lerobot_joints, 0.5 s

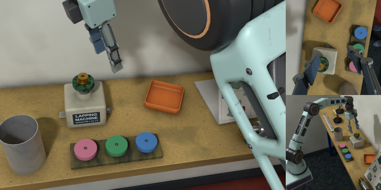R joints -27 41 -21 68 -1 72 90, 624 87 253, 5 -24 -97, -98 -19 0, 68. Torso joints 430. Base. Camera 79 267 697, 63 -33 -71, -39 -92 8
{"j1.pos": -26.6, "j2.pos": 41.1, "j3.pos": -20.5, "j4.pos": 68.2, "j5.pos": -0.9, "j6.pos": 72.3, "j7.pos": 90.1, "grip.pos": 50, "t1.pos": 429.5, "forward.pos": 0.0, "left.pos": 0.0, "turn_left.pos": 0.0}

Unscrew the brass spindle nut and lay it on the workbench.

{"j1.pos": -22.3, "j2.pos": 54.1, "j3.pos": -24.8, "j4.pos": 47.3, "j5.pos": 17.1, "j6.pos": 81.0, "j7.pos": 136.1, "grip.pos": 50, "t1.pos": 429.5, "forward.pos": -0.2, "left.pos": -0.1, "turn_left.pos": 0.0}
